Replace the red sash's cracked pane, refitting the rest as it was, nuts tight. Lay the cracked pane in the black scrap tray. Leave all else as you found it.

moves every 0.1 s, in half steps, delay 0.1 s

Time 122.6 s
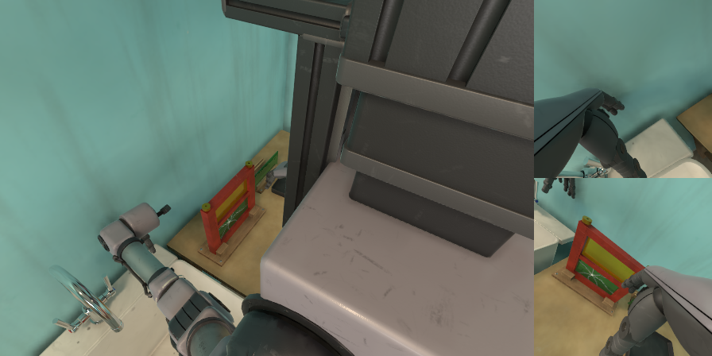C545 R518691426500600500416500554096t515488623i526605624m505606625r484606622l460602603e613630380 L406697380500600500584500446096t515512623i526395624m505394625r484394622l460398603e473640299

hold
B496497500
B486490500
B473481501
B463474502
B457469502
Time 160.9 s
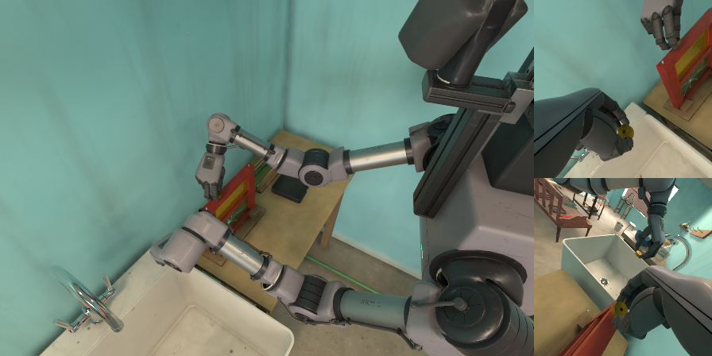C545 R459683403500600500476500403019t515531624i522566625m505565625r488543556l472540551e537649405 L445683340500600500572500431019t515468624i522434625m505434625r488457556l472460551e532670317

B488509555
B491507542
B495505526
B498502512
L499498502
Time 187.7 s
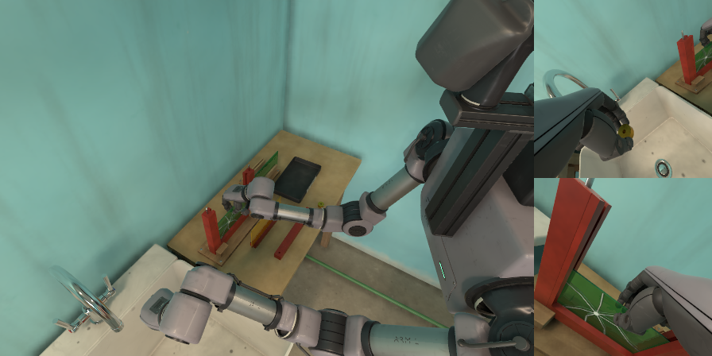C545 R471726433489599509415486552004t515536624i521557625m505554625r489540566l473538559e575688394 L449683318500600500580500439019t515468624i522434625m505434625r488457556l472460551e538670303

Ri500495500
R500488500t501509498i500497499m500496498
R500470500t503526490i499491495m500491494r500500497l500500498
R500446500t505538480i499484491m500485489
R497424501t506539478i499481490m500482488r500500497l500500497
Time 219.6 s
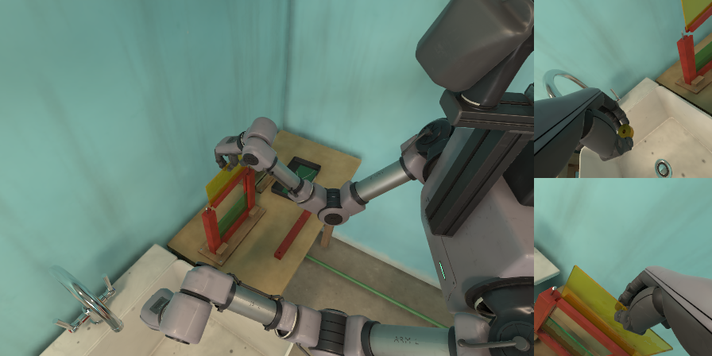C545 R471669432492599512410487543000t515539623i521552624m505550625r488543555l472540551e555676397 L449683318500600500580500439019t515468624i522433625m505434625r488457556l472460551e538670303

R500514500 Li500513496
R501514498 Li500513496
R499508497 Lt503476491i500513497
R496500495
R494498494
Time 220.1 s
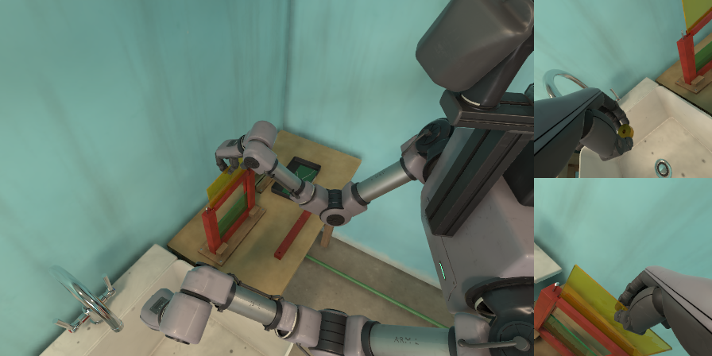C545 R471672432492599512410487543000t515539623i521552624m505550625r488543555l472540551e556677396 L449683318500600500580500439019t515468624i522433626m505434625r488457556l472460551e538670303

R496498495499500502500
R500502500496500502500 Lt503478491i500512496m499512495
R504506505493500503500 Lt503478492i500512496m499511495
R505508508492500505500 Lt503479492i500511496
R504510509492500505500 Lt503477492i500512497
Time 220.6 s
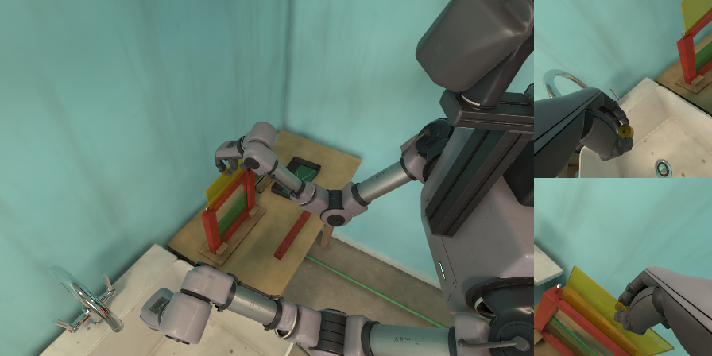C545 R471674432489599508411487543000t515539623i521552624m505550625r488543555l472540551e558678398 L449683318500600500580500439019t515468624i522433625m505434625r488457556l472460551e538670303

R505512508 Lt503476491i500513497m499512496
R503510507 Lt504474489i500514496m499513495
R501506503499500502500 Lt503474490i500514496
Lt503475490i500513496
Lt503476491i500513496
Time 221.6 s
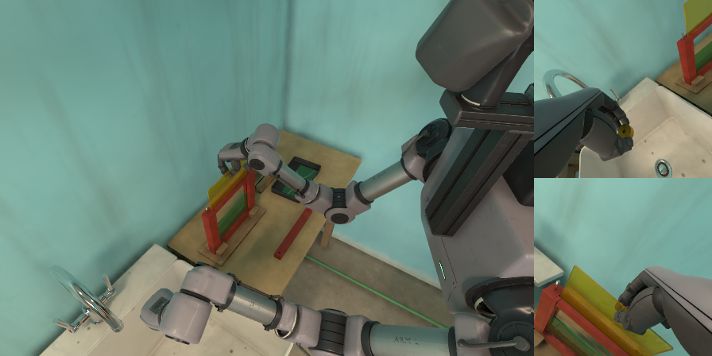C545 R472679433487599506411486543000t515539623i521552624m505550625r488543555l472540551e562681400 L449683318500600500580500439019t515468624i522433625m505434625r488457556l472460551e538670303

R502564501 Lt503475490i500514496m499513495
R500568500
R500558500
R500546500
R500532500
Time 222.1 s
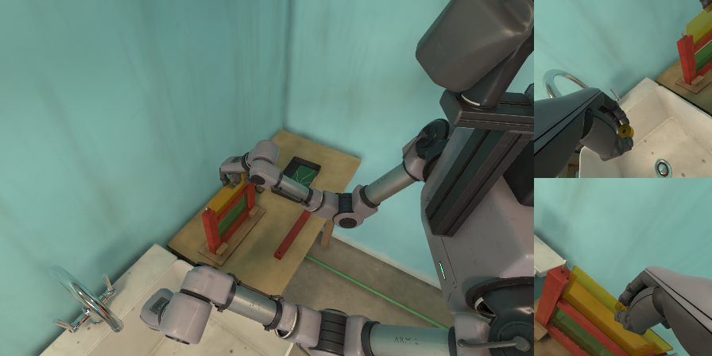C545 R472694433487599506411486543000t515539623i521552624m505550625r488543555l472540551e570685399 L449683318500600500580500439019t515468624i522433625m505434625r488457556l472460551e538670303

R500522500 Lt503476491i500513496m499512495
R500518500t503527487i499486493m500484490
R500510500t501510497i500495498m500494497
Rt500499500i500501500m500501500
hold
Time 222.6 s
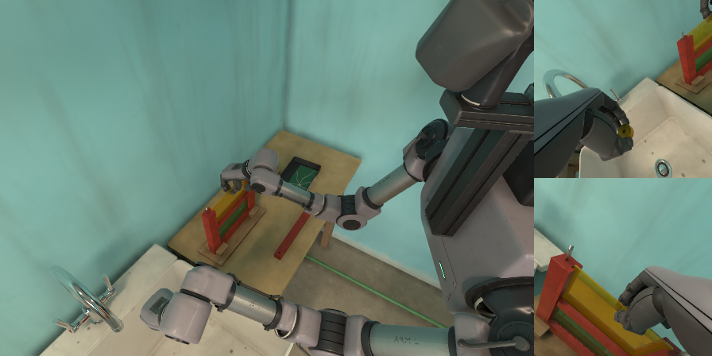C545 R472699433487599506411486543000t515538624i521553624m505551625r488543555l472540551e571686398 L449683318500600500580500439019t515468624i522433625m505434625r488457556l472460551e538670303

Ri500501500m500501500
Rt500500499i500501500
Rt500498500i500503500m500503500
Rt500493500i501508500m500509499r500499503l500499502
Rt500491501i501509501m500513500r500499505l501498505
Rt500494501m500509500r500499505l501498507
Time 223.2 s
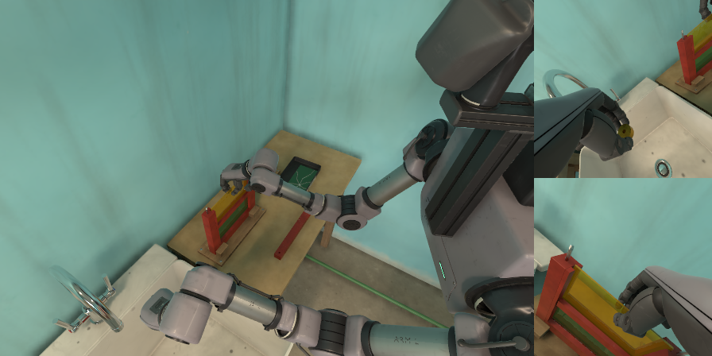C545 R472699433487599506411486543011t515533624i522559624m505558625r488542557l472539552e571686398 L449683318500600500580500439019t515468624i522433625m505434625r488457556l472460551e538670303

Rt500498501r500499506
Rr500499505l500500504
Rt500501500r500499504
hold
Rr500499501
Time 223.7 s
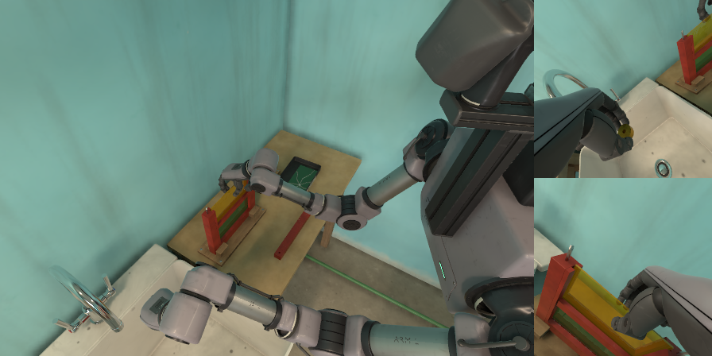C545 R472699433487599506411486543020t515529624i522564625m505564625r489540566l473538559e571686398 L449683318500600500580500439019t515468624i522433625m505434625r488457556l472460551e538670303

hold
Rr500500501
R500498500
R500488500
R500474500
R502456501
R509446501t500498500i500502500m500502500
R527462498499500497500t500495500i501506500m500505500
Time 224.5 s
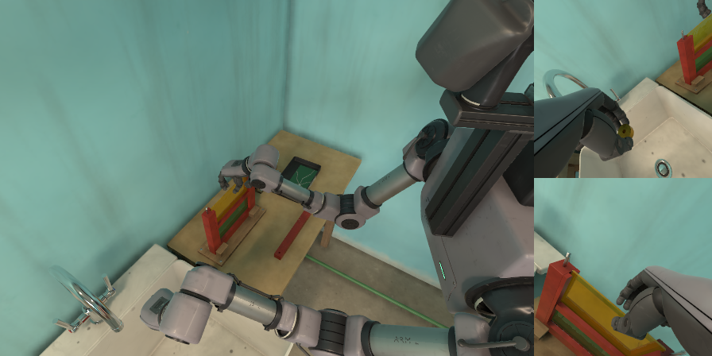C545 R472692433487599506411486543020t515529624i522564625m505564625r489540566l473538559e569684399 L449683318500600500580500439019t515468624i522433625m505434625r488457556l472460551e538670303

R545488495t500492500i501509500m500508500
R567514494498502496500
R582536496499504495500
R585552498499504495500i500501500
R580560499496504495500
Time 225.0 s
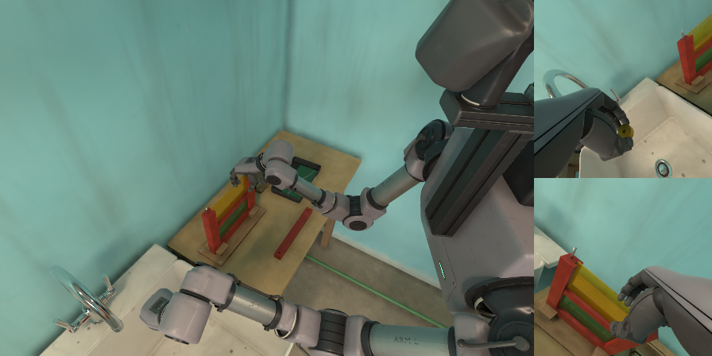C545 R489694432490599505411489545037t515521624i523573625m505572625r489540566l473538559e585691399 L449683318500600500580500439019t515468624i522433625m505434625r488457556l472460551e538670303

R574566500496504495500
R569572502498504496500
R566574500499504495500
R567578498499506495500
R565576497498506496500
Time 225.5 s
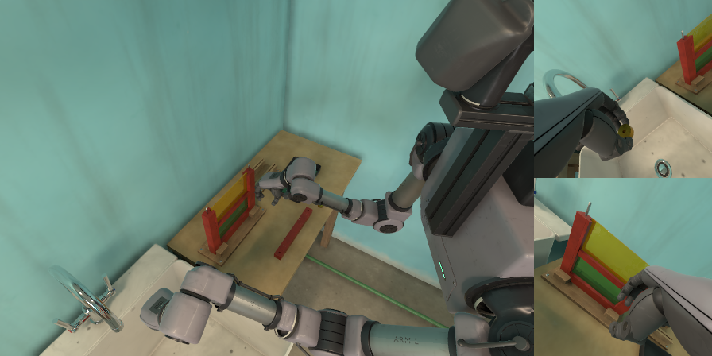C545 R509713431495600503413494549037t515521624i523573625m505573625r489540566l473538559e609694400 L449683318500600500580500439019t515468624i522433625m505434625r488457556l472460551e538670303

R564578494496504495500
R562580493496504495500
R561580492498504496500
R556574492498504496500
R552566491498504496500
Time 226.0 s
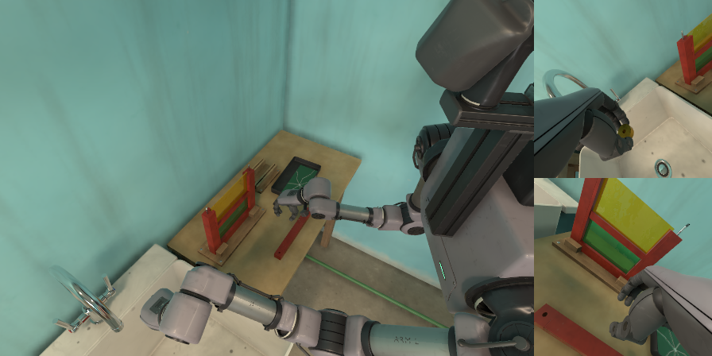C545 R526734429499600500415499553037t515521624i523573625m505573625r489540566l473538559e628692397 L449683318500600500580500439019t515468624i522433625m505434625r488457556l472460551e538670303

R536546494
R521530496500502500500
R507512500
R503502499
hold
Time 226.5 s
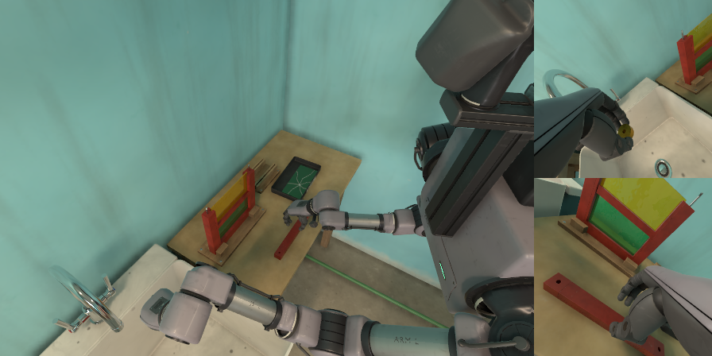C545 R533744428500600500416500554037t515521624i523573625m505573625r489540566l473538559e633690395 L449683318500600500580500439019t515468624i522433625m505434625r488457556l472460551e538670303

R500500500
R500502500
R499512502
R500526504501500498500t500502500i500498500m500499500
R501538505t500506500i499495500m500495500
R502544504m500492500
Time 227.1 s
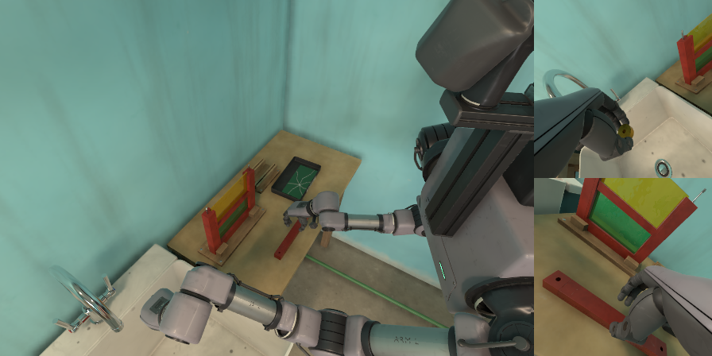C545 R533747429500600500416500554035t515522624i523572625m505572625r489540566l473538559e632691395 L449683318500600500580500439019t515468624i522433625m505434625r488457556l472460551e538670303

R501540503t500505500i500495500m500496500
R500528500t500499500i499495500m500495500
R500514500t500501500i500497500m500499500
Rt502521494i499491498m500491497r500500498l500500499
Rt505541483i499483494m500483492r500500497l500500497
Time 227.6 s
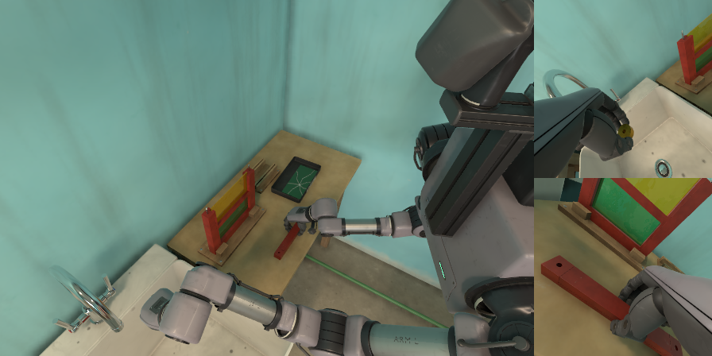C545 R534755429500600500416500554028t515524625i522566626m505566625r489540566l473538559e631691394 L449683318500600500580500439019t515468624i522433625m505434625r488457556l472460551e538670303

Rt507550473i498476490m500477488
R500498500t506545476i498477490m500478489r500500497
R500488500t506544478m500477489r500500497l500500498
R497474501t505540481i498478492m500479490l500500498
R492450502t505537483i498480493m500480491r500500497l500500498
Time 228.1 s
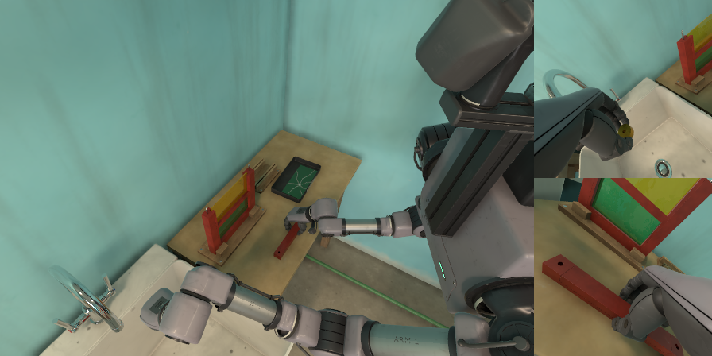C545 R534753429500600500416500554023t515528624i522566625m505566625r489540561l473538555e631691395 L449683318500600500580500439019t515468624i522433625m505434625r488457556l472460551e538670303

R485432502t504533486i499483494m500483493l500501498
R468422506t504530489i499484495m500485494r500501497l500501498
R450420510t504527490i499486495r500501497l500501498
R437418511t503526491i499487496m500486495l500501498
R435420507501502498500t503525492m500487495r500501498
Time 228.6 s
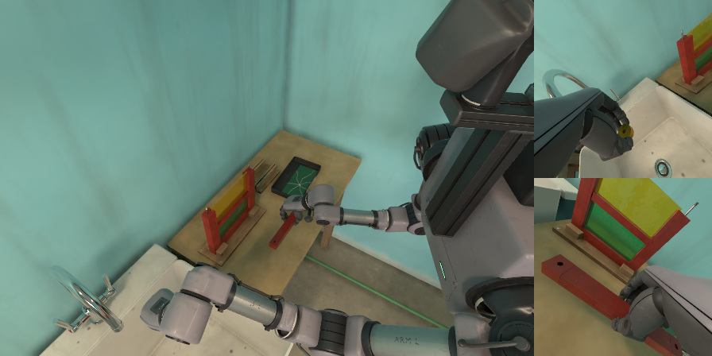C545 R525734431500600500416500554024t515527624i522566625m505566625r488541557l473539552e623692399 L449683318500600500580500439019t515468624i522433625m505434625r488457556l472460551e538670303

R438418502t503527491i499486496m500486495l500501499
R441416497t503529490i499485496m500485494r500502499
R444414492t504530488i499485495 Lt504476491m499512496
R448412485
R448414482t503530489
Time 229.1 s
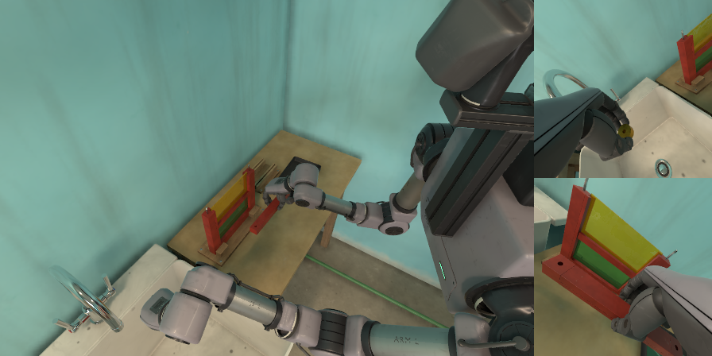C545 R509711431501600501417500555024t515527624i522566625m505566625r488543555l472540551e599694397 L449683318500600500580500439019t515468624i522433625m505434625r488457556l472460551e538670303

R443418487
R431424494t504531488i499484495m500484493
R426434500
R417442506500498500500
R411452512
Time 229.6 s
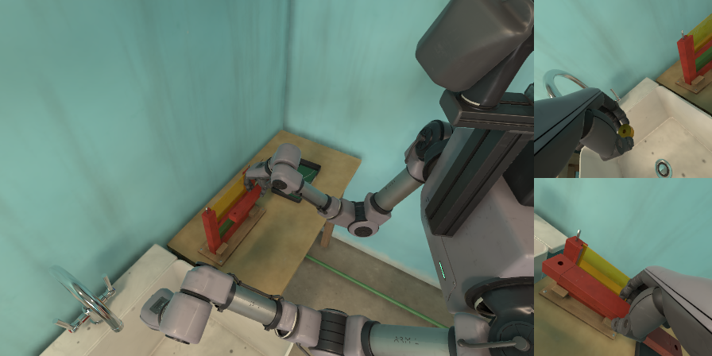C545 R491691429501600500417501555024t515527624i522566625m505566625r488543555l472540551e572687395 L449683318500600500580500439019t516468624i522433625m505434625r488457556l472460551e538670303

R414464516t503530489i499485495m500485494 Lt503477492i500512497m499511496
R423472515 Li500512497m499511496
R446482512 Li500512497m499511496
R468490506 Lt502478492i500513497m499511496
R486496503 Lt502479492i500512496m499511495
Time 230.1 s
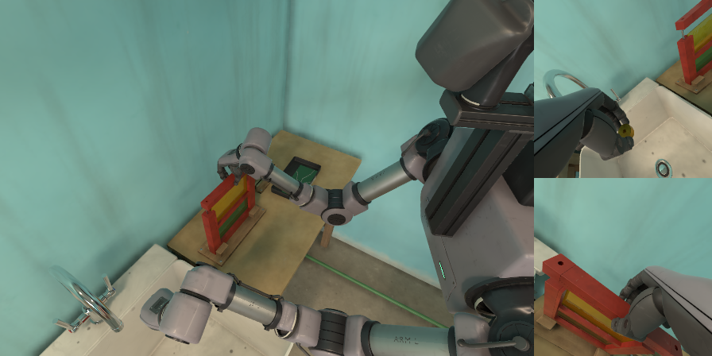C545 R472683432501600500416501555024t515527624i522566625m505566625r488543555l472540551e556677398 L449683318500600500580500439019t516467624i522433626m505434626r488457556l472460551e538670303

Li500512497m499510496
Lt502480493i500512497m499510496
R500500500 Li500512497m499510496
Li500512496m499510496
R500504500 Li500512496m499510496
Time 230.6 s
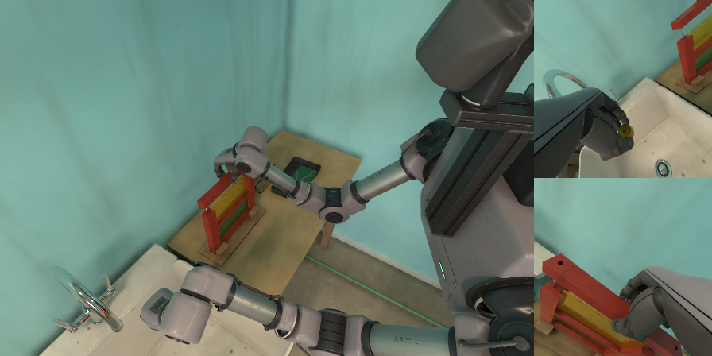C545 R471682433501600500416500555024t515527624i522566625m505566625r488543555l472540551e556677398 L449683318500600500580500439019t516468624i522433626m505434625r488457556l472460551e538670303

R502508501500498500500 Li500511497m499510496
R503508502500496500500
R503506502500496500500 Lt502478492i500512497m499510496
R502508501
R502510501
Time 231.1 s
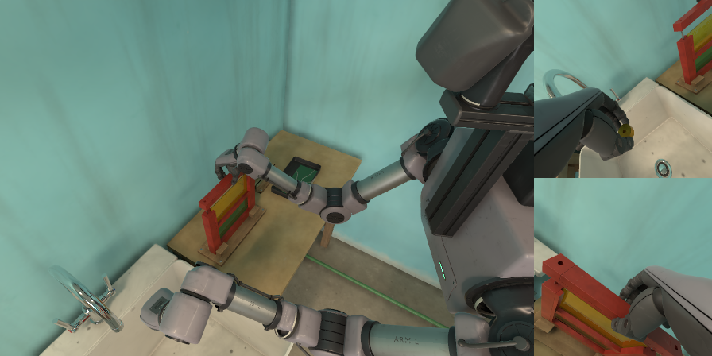C545 R471684433501600500415501553024t515527624i522566625m505566625r488543555l472540551e557678399 L449683318500600500580500439019t515468624i522433626m505434625r488457556l472460551e538670303

R500510500
R500510500
hold
hold
hold
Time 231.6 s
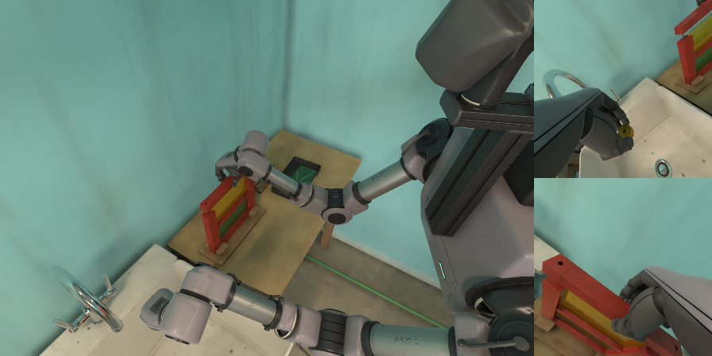C545 R472687433501600500415501553024t515527624i522566625m505566625r488543555l472540551e558678398 L449683318500600500580500439019t515468624i522433626m505434625r488457556l472460551e538670303

R499502502
R499508502
R500516500
R500522500
R500522500
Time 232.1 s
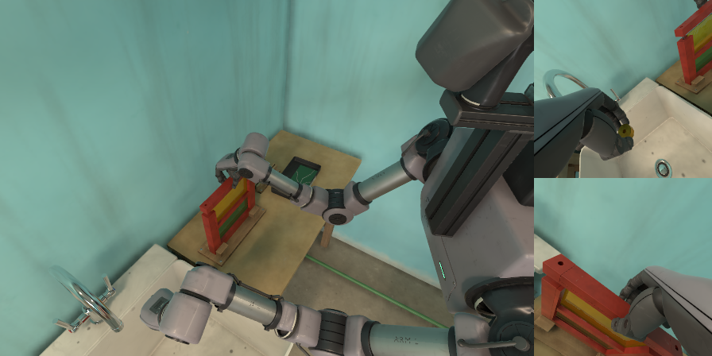C545 R471691433501600500415501553024t515527624i522566625m505566625r488543555l472540551e560679398 L449683318500600500580500439019t515468624i522433626m505434625r488457556l472460551e538670303

R500520500
R500514500
R500510500t503523493i499489497m500488496
Rt501508498i500496499m500496499
Rt500499500i500501500m500501500
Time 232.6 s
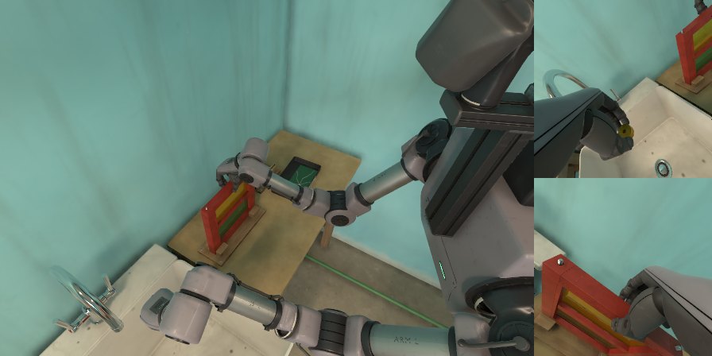C545 R471693433501600500415501553025t515526625i522566625m505566625r488543555l472540551e561680398 L449683318500600500580500439019t515468624i522433626m505434625r488457556l472460551e538670303

Lt501479492i500512497m499510496
Ri500501500m500501500
Rt500500499i500501500m500501500
Rt500498500i500503500m500503500
Rt500494500i501506500m500507500r500499503l500499502
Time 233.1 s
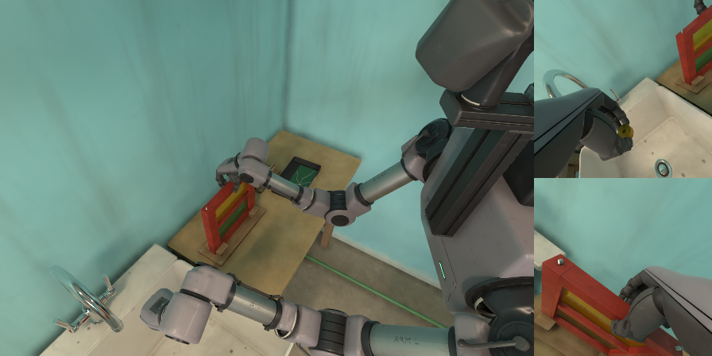C545 R471693433501600500415501553030t515524624i522569625m505569626r488543555l472540551e561680398 L449683318500600500580500439019t514468624i522433626m505433625r488457556l472460551e538670303

Rm500505500r500499505l500498505
Rt500497500i500502500m500502500r500499505l501498506
Rr500499505l500499505
Rt500501500r500499505l500500504
Rr500499504l500500502
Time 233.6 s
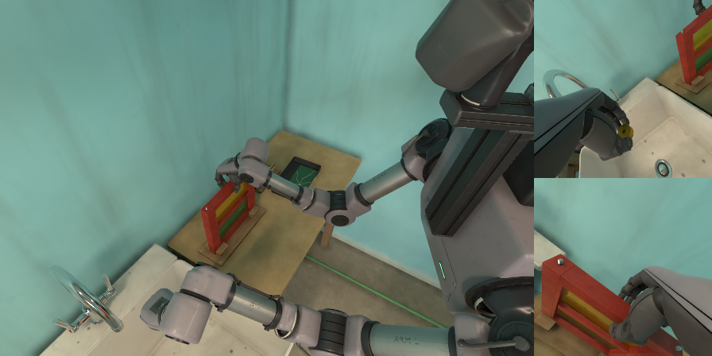C545 R471693433501600500415501553038t515520624i523573625m505573626r488541563l473538558e561680398 L449683318500600500580500439019t514468624i522433626m505433625r488457556l472460551e538670303

Rr500499503 Lt504479493i500512497m499511496
Rr500499502
R500498500
R500488500
R500474500
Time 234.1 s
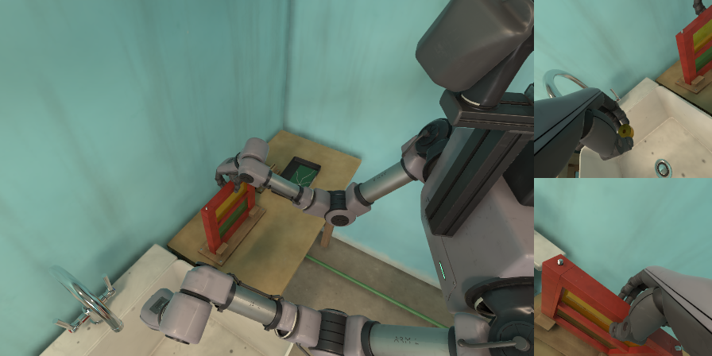C545 R471692433501600500415501553038t515520624i523573625m505573626r489540566l473538559e561680398 L449683318500600500580500439019t515468624i522433626m505434625r488457556l472460551e538670303

R504458500 Lt502480493i500511497m499510496
R512448503
R531460507
R551484512500502500500
R574506517
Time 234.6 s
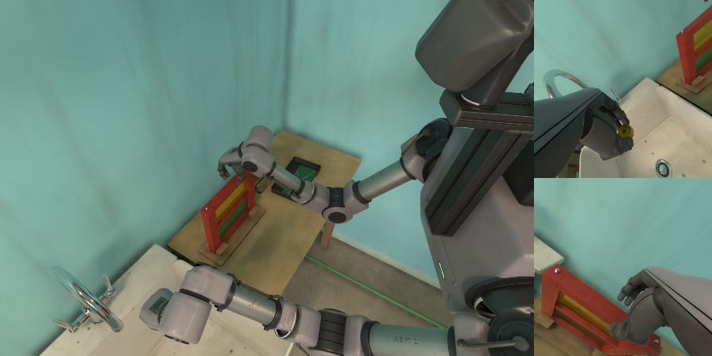C545 R478683434500600501415500553038t515520624i523573625m505573626r489540566l473538559e562680401 L448683318500600500580500439019t515468624i522433626m505434625r488457556l472460551e538670303

R588522520498502499500
R593532523498502499500
R591536527
R587544529
R581550532
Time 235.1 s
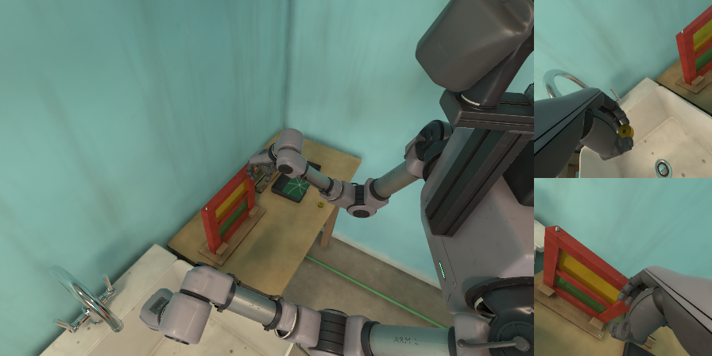C545 R505693442500600500416500554038t515520624i523573625m505573626r489540566l473538559e589688415 L449683318500600500580500439019t515468624i522433626m505434625r488457556l472460551e538670303

R578558533
R574562535500496500500
R568562534
R569566537500496500500
R570566535
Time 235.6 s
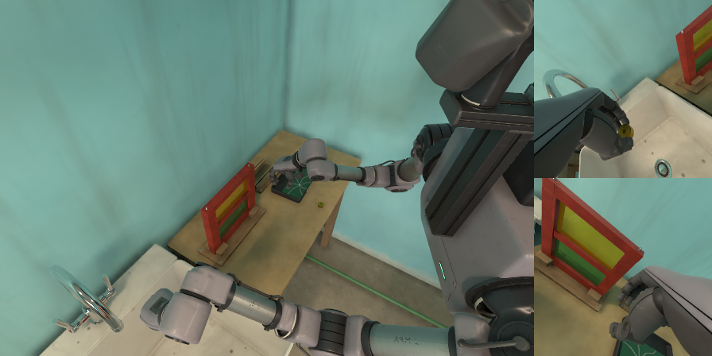C545 R523708450501600501415500552038t515520624i523573625m505573626r489540566l473538559e624677437 L449683318500600500580500439019t515468624i522433626m505434625r488457556l472460551e538670303

R571566533
R575566531
R576564529
R574564528
R573562525500502500500
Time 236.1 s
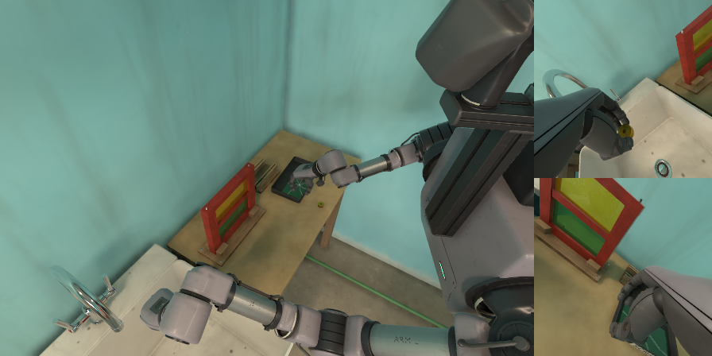C545 R545728459501600501414500552038t515520624i523573625m505573626r489540566l473538559e644657449 L449683318500600500580500439019t515468624i522433626m505434625r488457556l472460551e538670303

R574562524500504500500
R575562522500504500500
R572560520500504500500
R562550517
R546536513500502500500
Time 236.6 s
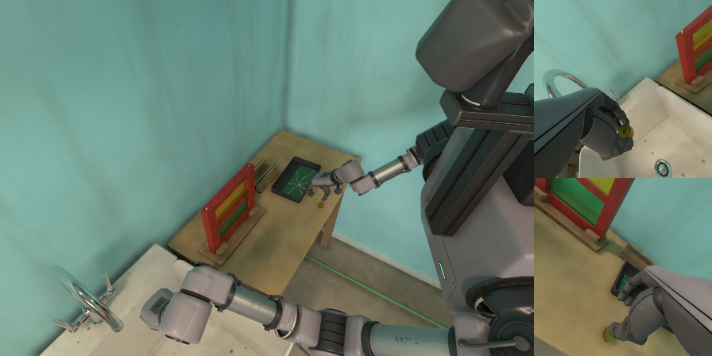C545 R563742463501600500416500554038t515520624i523573625m505573626r489540566l473538559e654652446 L449683318500600500580500439019t515468624i522433626m505434625r488457556l472460551e538670303

R527522509500502500500
R511510504
hold
hold
hold
R498510503
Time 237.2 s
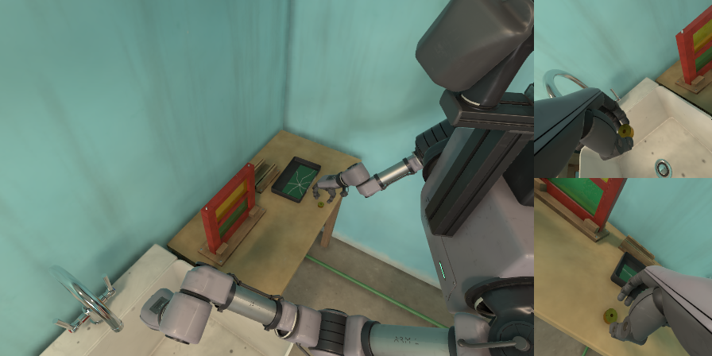C545 R567745464501600500416500554038t515520624i523573625m505573626r489540566l473538559e655652445 L449683318500600500580500439019t515468624i522433626m505434625r488457556l472460551e538670303

R497522505499502502500t500502500i500498500m500498500
R498534503t500505500i499495500m500494500
R497540501t500509500i499491500m500491500
R498536499t500510500i500495500m500494500
R500524500t500504500i499494500m500494500
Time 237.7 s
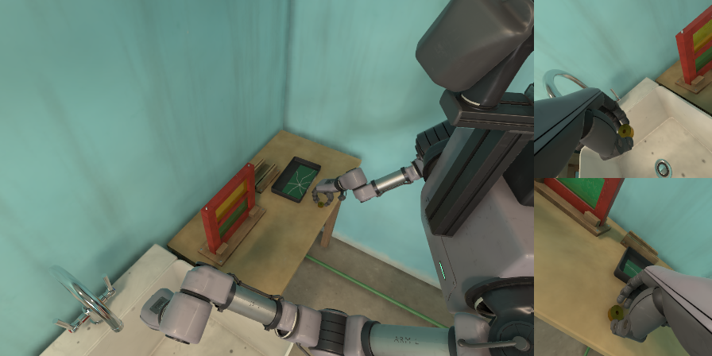C545 R566754465500600500417500555023t515528625i522566626m505565626r489540566l473538559e654662436 L449683318500600500580500439019t515468624i522433626m505434625r488457556l472460551e538670303

R502512501t500500499i500499500m500499500
Rt502519494i499489497m500490496r500500499l500500499
Rt504537483i498481492m500483491r500500497l500500497
Rt506544478i498477491m500479489
R498498499t506541479i498478491m500480490r500500497
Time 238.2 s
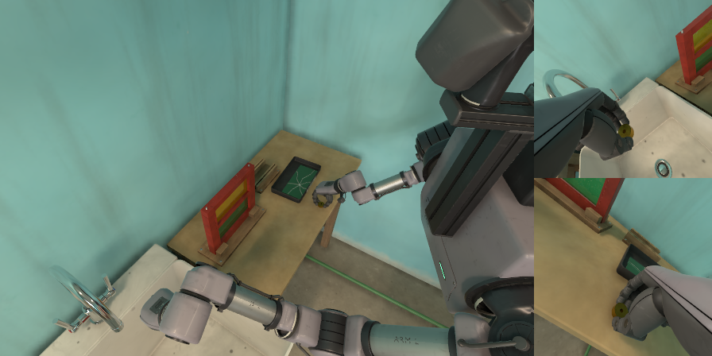C545 R567755465500600500417500555018t514530624i522564625m505563625r489540564l473538557e654664435 L449683318500600500580500439019t515468624i522433626m505434625r488457556l472460551e538670303

R498486499t506540480r500500497l500500498
R498472499500498500500t506537482i498479492m500481491l500500498
R495452497500496500500t505534485i498481493m500483492r500500497l500500498 Li500512497m499510497
R486438489500492500500t505530487i499483494m500485493r500501497l500501498
R465442472500482500500t504527489i499485495m500486494l500501498
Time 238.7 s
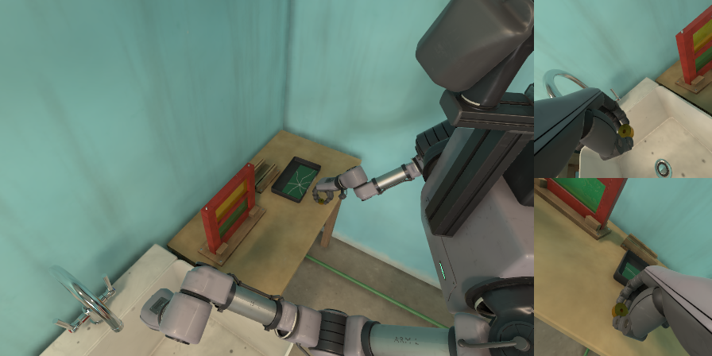C545 R565745464500600500415500552019t514530624i522564625m505563625r489541559l473538554e655654444 L449683318500600500580500439019t515468624i522433626m505433626r488457556l472460551e538670303

R445456455500474500500t504525491m500488495r500501497l500501498
R432464443500466500500t503524491i499486495l500501498 Lt502481493i500511496m499510496
R426468437500462500500t503523492i499487496m500489495r500501498
R425470438498462499500t503522492l500501499 Lt502482494i500511497m499509496
R425472438498462499500t503524491r500501499 Lt503480493i500511497m499510496
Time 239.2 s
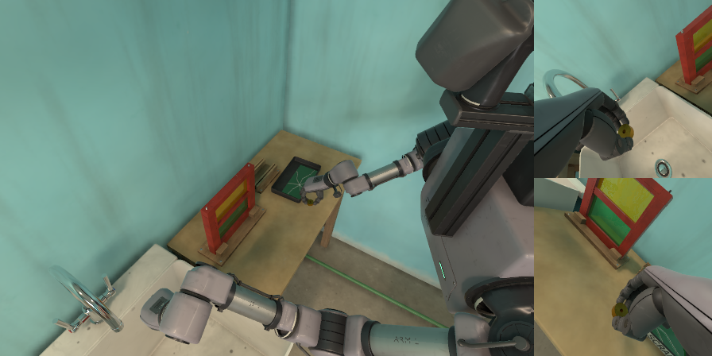C545 R547735449500600500403500524019t515530624i522564625m505563625r488542556l472540551e648661442 L449683318500600500580500439019t515468624i522433625m505434626r488457556l472460551e538670303

R427472440500462500500t503526491i499485495m500488495 Lt503477491i500513496m499511495
R427472440499462502500t503528489i499484494m500487494 Li500513496
R425470438499462502500t503529489i499483494m500486494 Li500513496
R427468442500462500500 Lt503476491i500513497m499511496
R427468442500462500500 Lt503475490i500514496
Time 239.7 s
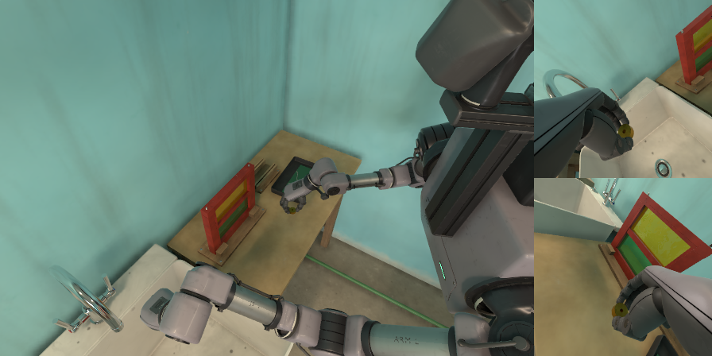C545 R527728433500600500401500489019t515530624i522564625m505563625r488543555l472540551e631679431 L449683318500600500580500439019t515468624i522433625m505434625r488457556l472460551e538670303

R428468445500462500500 Li500514496m499512495
R430468446500462500500 Li500514496
R429466448500462500500 Lt503476491i500514496
R429464448500462500500
R430464449500464500500t504528489i499484495m500487494
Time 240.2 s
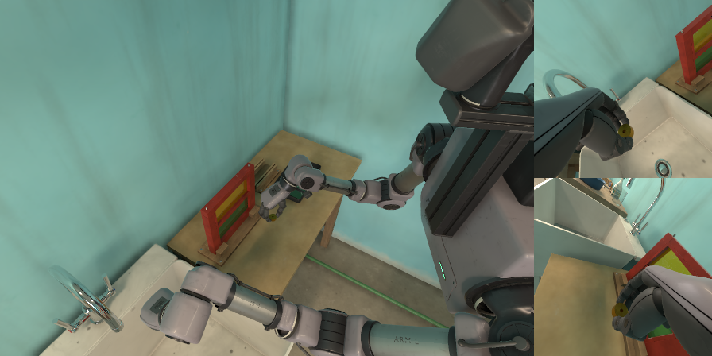C545 R507719418500600500411500454019t515530624i522564625m505563625r488543555l472540551e604689417 L449683318500600500580500439019t515468624i522433625m505434625r488457556l472460551e538670303

R432462450499464502500 Lt503477491i500513496m499511496
R430458449499464502500
R430456453500464500500
R432452454500462500500
R432450454500462500500t504527490i499485495m500487495
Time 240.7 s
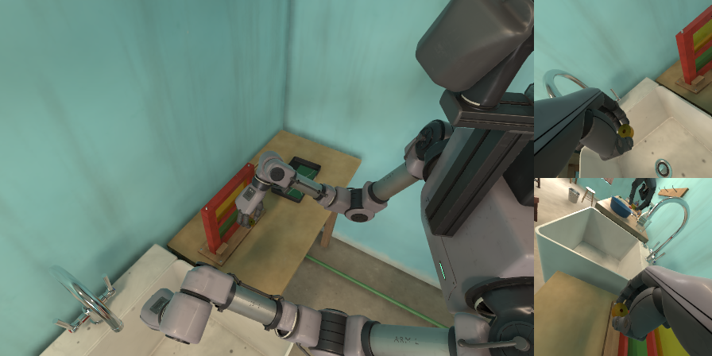C545 R487707405500600500433500426019t515530624i522564625m505563625r488543555l472540551e574686405 L449683318500600500580500439019t515468624i522433625m505434625r488457556l472460551e538670303

R432448454500464500500
R433446453500464500500
R433446453502464501500t503526491m500488495
R434448455502464501500
R434446455499464502500t503525491
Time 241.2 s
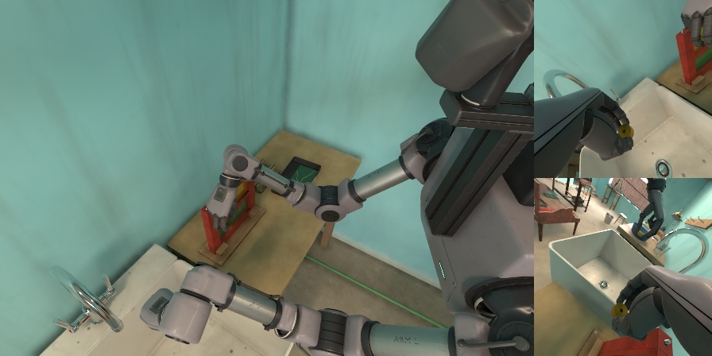C545 R469693392500600500462500407019t515530624i522564625m505563625r488543555l472540551e547670396 L449683318500600500580500439019t515468624i522433625m505434625r488457556l472460551e538670303

R437448457499466502500t503524491i499486495
R442454460500468500500m500489495
R458466470500478500500
R474478482500486500500
R488492493
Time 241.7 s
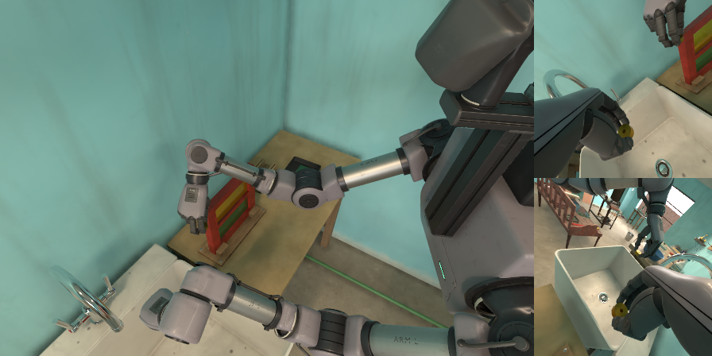C545 R455682383500600500487500401019t515530624i522564625m505563625r488543555l472540551e531649391 L449683318500600500580500439019t515468624i522433625m505434625r488457556l472460551e538670303

hold
Rt503525491m500488495
hold
B500500499
B502498491
